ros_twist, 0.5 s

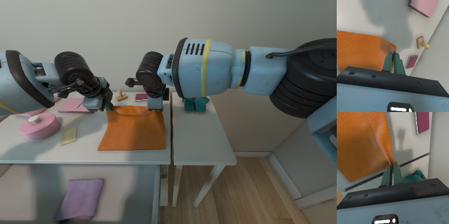R 616 42 918, 41 1 -91, 91 -2 41, 7. L 614 244 919, 41 1 -91, 91 0 41, 7. Base. Head 0 42. Camera 221 0 1244, 74 0 -67, 0 -100 0

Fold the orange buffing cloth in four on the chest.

right_twist: {linear: {x: 0.070, y: -0.001, z: -0.057}, angular: {x: 0.00, y: -0.06, z: 0.00}}
right_gripper: {position: 0.007}
left_twist: {linear: {x: 0.069, y: -0.001, z: -0.057}, angular: {x: 0.00, y: -0.05, z: 0.00}}
left_gripper: {position: 0.008}
cmd_vel: {linear: {x: 0.000, y: 0.000}, angular: {z: 0.000}}
head: {pan: 0.00, tilt: 0.00}
